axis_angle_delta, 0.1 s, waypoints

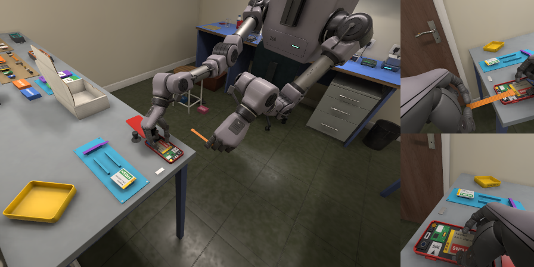R 722 36 20, -11 41 -91, 99 13 -6, 20, tips 15 22 124, 23 70 126, 5 43 74, -11 40 66, -27 38 59. L 612 195 91, 16 -34 -93, -91 -41 0, 1, tips 16 -35 108, 22 -56 110, 5 -46 62, -12 -43 56, -28 -41 51. Base. Camera 912 506 521, -47 -58 -67, -82 56 8

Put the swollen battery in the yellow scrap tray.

right position: 0.0 0.0 -0.1; rotation: 0.24 -0.02 0.97 0.2; gripper: 1.6; thumb: 0.0 0.4 0.0; index: -0.1 -0.4 0.0; middle: 0.0 0.0 0.0; ring: 0.0 0.0 0.0; little: 0.0 0.0 0.0
left position: 0.0 0.0 0.0; gripper: 0.0; thumb: 0.2 -0.6 -0.3; index: 0.0 0.5 -0.3; middle: 0.0 0.0 0.0; ring: 0.0 -0.1 0.0; little: 0.0 0.1 0.0
base: 0.0 0.0 0.0
